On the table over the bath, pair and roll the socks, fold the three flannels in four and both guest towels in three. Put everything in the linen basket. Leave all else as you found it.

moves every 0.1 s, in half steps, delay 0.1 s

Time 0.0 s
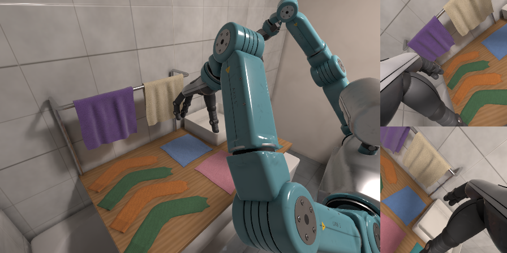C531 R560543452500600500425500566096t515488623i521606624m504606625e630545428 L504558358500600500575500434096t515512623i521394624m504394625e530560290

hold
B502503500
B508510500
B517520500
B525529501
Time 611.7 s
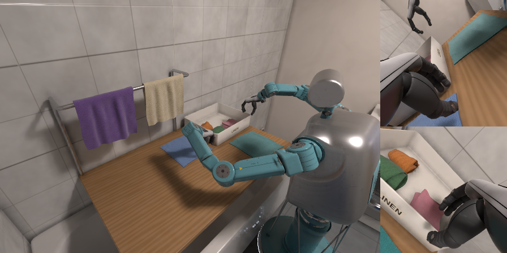C531 R601645543495600504427493568044t515517624i521577625m504576625e693611543 L527663472516597516434523428030t515476625i521431626m504431626e536640390

B459483488
B455481487
B458483488
R497502500 B467487491
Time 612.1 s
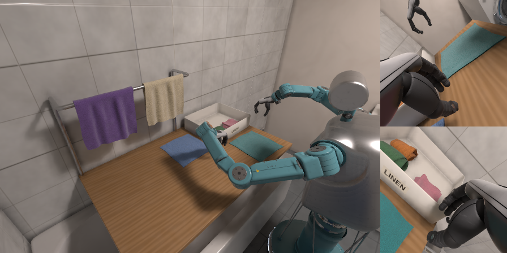C531 R625645537495600505429493570044t515517624i521577625m504576625e716611534 L549662468516597516432522430030t515476625i521431626m504431626e554640386

B482493495
hold
hold
hold
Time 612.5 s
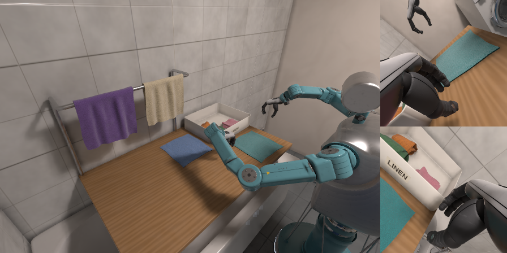C531 R630645535495600505430493571044t515517624i521577625m504576625e721611531 L553663467516597516431522431030t515476625i521431626m504431626e558640385

hold
hold
hold
R505510488500494500500t500497500i500502500m500503500 L517504501499494501500t500502500i500498500m500498500
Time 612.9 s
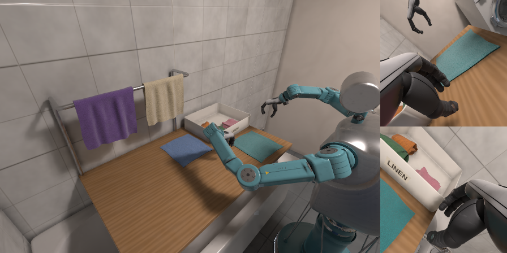C531 R630645535495600505430493571044t515517624i521577625m504576625e721611531 L553662467516597516431522431030t515476625i521431626m504431626e558640385

R511522474500486500500 L537508499496486501500t500507500i500492500m500492500
R516532458499478499500 L557512497494478503500t500509500i500490500m500490500
R520540450499472499500m500501500 L571516498493472504500
R522546443500468497500 L582518499491470505500
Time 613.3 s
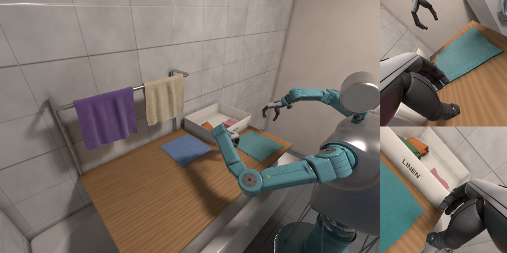C531 R633651526495600504420494559049t515515624i521579625m504579625e725615531 L564665467511598514442518420048t515484625i521421626m504421626e558642377

R523548442500468497500 L585518499491468502500
R523548442497466497500 L585518499491466502500
R523550439497466497500 L588520499491468502500
R525550440499468499500e521516497 L588518499491468502500
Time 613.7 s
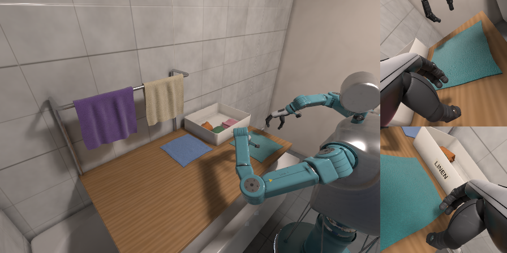C531 R638662514496600502408496538049t515515624i521579625m504579625e731620531 L582669466505599509462510408050t515485625i521421626m504420626e559644373

R523548442499468499500 L585518499493468504500
R520542447499470499500 L575516500493470504500
R517538453499474499500 L565514501494474503500
R513528464499480499500 L549510501496480501500
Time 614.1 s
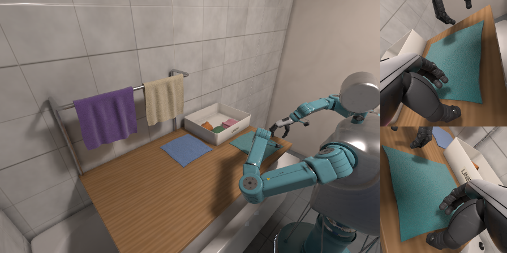C531 R642671502497600501402496517049t515515624i521579625m504579625e734624530 L599673466501600504483504402050t515485625i521421626m504420626e561648380

R508520476499486499500 L535506501497486500500
R505510488 L517504501
L506502500499498501500
hold
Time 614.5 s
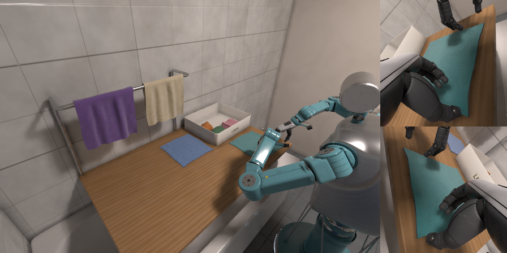C531 R644674499497600501401497511049t515515624i521579625m504579625e734625530 L603674466500600503490503401050t515485625i521421626m504420626e562651384

hold
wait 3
R500500503
hold
hold
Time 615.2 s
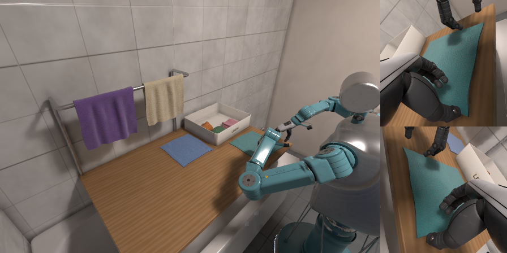C531 R644674499497600500401497511049t515515624i521579625m504579625e735625530 L603674466500600503489503401050t515485625i521421626m504420626e562651384

hold
R496504498 L498504504
R490510498 L500510508
R486520496 L499520514
R483526496 L499526517
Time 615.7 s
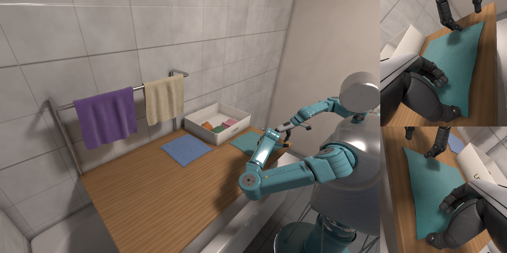C531 R642676499497600500401497511049t515515624i521579625m504579625e733626530 L603676468500600503490503401050t515485625i521421626m504420626e562652385

R487530498 L499530511
R493530498 L500530506
R499524499 L501524501
R500514500 L500514500
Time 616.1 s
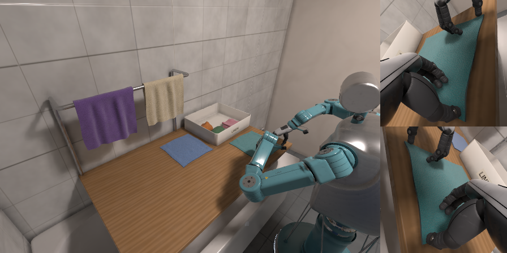C531 R640682498497600500401497511049t515515624i521579625m504579625e731630530 L603682469500600503489503401050t515485625i521421626m504420626e564654384

L500506500
R500502500
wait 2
R499502501t500503500i500498500m500497500 L499502501t500496500i500503500m500503500
R496502501t500505500i500496500m500495500 L500502503t500494500i500505500m500506500
R493500501i500496500m500495500 L500502506i500505500
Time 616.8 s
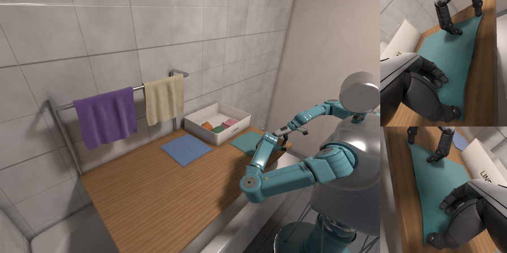C531 R640682498497600500401497511048t515515624i521578625m504578625e730631530 L603682470500600503489503401047t515484625i521422626m504422626e564655384

Rt500505500i500496500m500495500 L501502507t500495500i500506500m500506500
R496502501t500504500i500496500m500495500 L500502506t500495500i500506500m500506500
R493502501t500504500i500496500m500495500 L500502506i500506500m500506500
R493500501t500504500i500496500m500495500 L500502506t500495500i500506500m500506500
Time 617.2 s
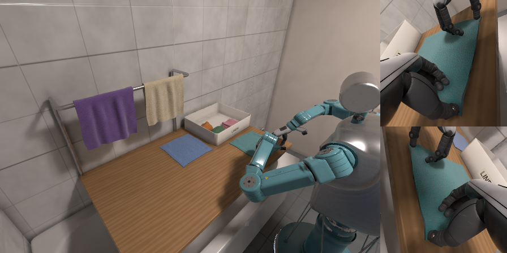C531 R639682498497600500401497511037t515520624i521573625m504571625e729631530 L603682471500600503490503401035t515479625i521429626m504429626e564655386

R493500501t500504500i500496500m500495500 L500502506t500495500i500507500m500506500
Rt500504500i500496500m500495500 L500502506t500494500i500507500m500506500
R496500501t500504500i500496500m500495500 L500502506t501494499i500507499m500506499
R494500503t500505500i500496500m500495500 L500502506t501494499i500508499m500507499
